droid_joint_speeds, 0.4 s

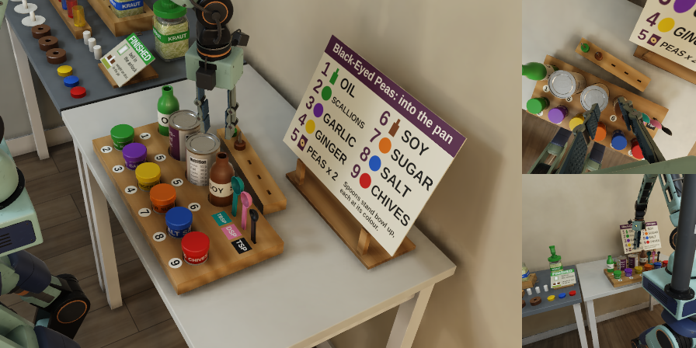R joints -16 20 -26 110 16 50 -58, 489 -28 192, 7 6 -100, 63 -77 0, 42. Torso joints 353. Base. Camera 21 -940 951, 41 64 -65, 86 -50 5

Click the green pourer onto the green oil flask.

[-0.24, 0.46, 0.11, -0.49, 0.02, 0.08, 0.51, 0.69, 0.000, 0.000, 0.000, 0.000]
